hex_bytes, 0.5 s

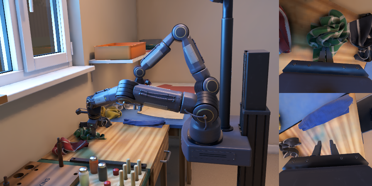R -28 460 1566, -8 100 2, 82 8 -57, 28. L -282 572 1465, -14 94 30, 13 -28 95, 2. Base. Camera 1353, -1 23 97, 100 4 0

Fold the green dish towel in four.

800800800800800800BFA8017FE81B80B7FC801F41800800800
